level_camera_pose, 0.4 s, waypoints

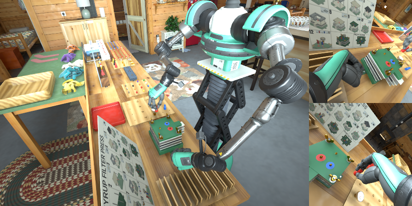R -20 562 746, -7 100 2, -86 -5 -51, 4, tips 15 36 124, 24 53 126, 6 57 126, -10 42 56, -22 42 51. L 73 633 498, -2 56 82, 97 -17 15, 0, tips 21 -44 80, 17 -47 124, 7 -44 74, -10 -40 66, -22 -38 60. Base. Camera 719, -3 58 81, 100 5 0
R495641436493600502414495449004t500500500i500500500m500500500r500500500l500500500 L518658375498556582597483515000t500500500i500500500m500500500r500500500l500500500 B500500500

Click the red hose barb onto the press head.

R508640416491600503413494451000t502512496i498494498m500492496l501499501 L518658374t501500500i500498500l500500501
